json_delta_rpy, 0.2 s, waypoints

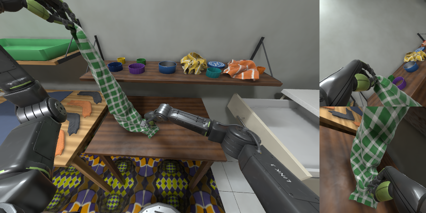R 524 151 814, 3 2 -100, 67 74 3, 0, tips 15 38 124, 22 49 125, 4 50 125, -13 47 122, -28 49 109. L 491 392 1318, 65 -20 -74, -70 23 -68, 0, tips 21 -55 120, 20 -69 125, 4 -43 122, -13 -54 121, -28 -56 109. Base. Head 10 40. Camera 107 18 1342, 75 13 -65, 17 -98 0

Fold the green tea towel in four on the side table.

{"right": {"position": {"x": -1.5, "y": -18.5, "z": 20.7}, "rotation": {"roll": 1.0, "pitch": -0.3, "yaw": 0.0}, "thumb": {"thumb_x": 4.4, "thumb_y": 32.4, "thumb_z": -16.5}, "index": {"index_x": -3.2, "index_y": -18.6, "index_z": -9.2}, "middle": {"middle_x": 1.0, "middle_y": -9.2, "middle_z": -4.9}, "ring": {"ring_x": 0.1, "ring_y": 0.7, "ring_z": -0.1}, "little": {"little_x": 0.2, "little_y": 0.2, "little_z": -0.1}}, "left": {"position": {"x": -3.7, "y": 0.6, "z": -5.6}, "rotation": {"roll": 0.3, "pitch": 0.6, "yaw": -0.5}, "thumb": {"thumb_x": -2.0, "thumb_y": -18.4, "thumb_z": -11.2}, "index": {"index_x": -0.2, "index_y": 15.7, "index_z": -4.4}, "middle": {"middle_x": 0.6, "middle_y": 1.7, "middle_z": -1.7}, "ring": {"ring_x": 0.0, "ring_y": 0.1, "ring_z": 0.0}}, "base": {"forward": 0.0, "left": -0.1, "turn_left": 0.0}, "head": {"pan": 0.1, "tilt": 0.0}}
